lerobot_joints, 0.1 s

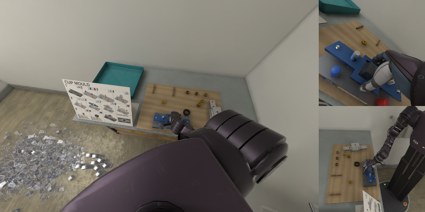R joints -28 25 -15 122 -19 -67 71, 292 -221 77, 6 6 -100, 80 -60 1, 73, tips 12 -3 105, 17 83 106, 4 83 105, -10 83 102, -23 80 89. Torso joints 907. Base. Head -28 62. Camera 106 -33 749, 42 -22 -88, -47 -88 0
{"j1.pos": -28.3, "j2.pos": 25.0, "j3.pos": -15.0, "j4.pos": 121.5, "j5.pos": -19.5, "j6.pos": -67.1, "j7.pos": 71.0, "grip.pos": 90, "thumb_x.pos": 12.4, "thumb_y.pos": -2.6, "thumb_z.pos": 104.8, "index_x.pos": 17.3, "index_y.pos": 83.1, "index_z.pos": 105.9, "middle_x.pos": 3.6, "middle_y.pos": 82.7, "middle_z.pos": 105.4, "ring_x.pos": -10.3, "ring_y.pos": 82.8, "ring_z.pos": 102.3, "little_x.pos": -23.5, "little_y.pos": 79.6, "little_z.pos": 89.4, "t1.pos": 906.5, "forward.pos": 0.0, "left.pos": 0.0, "turn_left.pos": 0.0, "pan.pos": -27.9, "tilt.pos": 62.0}

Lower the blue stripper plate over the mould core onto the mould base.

{"j1.pos": -28.1, "j2.pos": 24.5, "j3.pos": -15.2, "j4.pos": 119.5, "j5.pos": -20.1, "j6.pos": -65.4, "j7.pos": 71.5, "grip.pos": 72, "thumb_x.pos": 11.6, "thumb_y.pos": 27.5, "thumb_z.pos": 103.9, "index_x.pos": 17.5, "index_y.pos": 68.5, "index_z.pos": 107.7, "middle_x.pos": 3.3, "middle_y.pos": 72.2, "middle_z.pos": 105.2, "ring_x.pos": -10.5, "ring_y.pos": 76.4, "ring_z.pos": 102.8, "little_x.pos": -23.5, "little_y.pos": 79.6, "little_z.pos": 89.4, "t1.pos": 906.6, "forward.pos": 0.0, "left.pos": 0.0, "turn_left.pos": 0.0, "pan.pos": -27.8, "tilt.pos": 62.0}
